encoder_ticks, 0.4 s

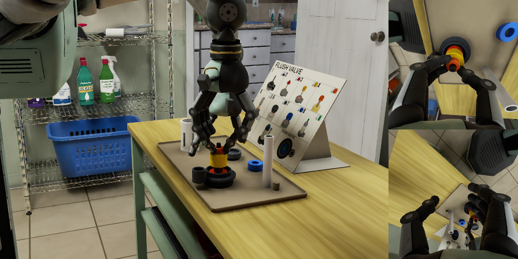R joints 121 37 -118 124 -70 16 27, 441 -170 209, 0 0 -100, -83 56 0, 58, tips 0 -38 145, 23 37 147, 0 38 147, -23 37 147. L joints 103 14 -115 101 -65 12 2, 473 32 106, -7 -2 -100, 99 10 -7, 15, tips 0 16 144, 23 -12 144, 0 -16 146, -23 -78 145. Torso joints 666. Base. Camera 269 -998 469, 13 95 -29, 99 -13 -1
3429,2469,710,3455,1253,2233,2358,58,0,-38,145,23,37,147,0,38,147,-23,37,147,3217,2208,741,3197,1305,2182,2070,15,0,16,144,23,-12,144,0,-16,146,-23,-78,145,666,0,0,2048

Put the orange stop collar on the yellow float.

3429,2469,710,3455,1253,2233,2358,58,0,-38,145,23,37,147,0,38,147,-23,37,147,3216,2209,741,3197,1305,2183,2069,34,0,41,152,23,-39,153,0,-38,153,-23,-76,146,666,0,0,2048
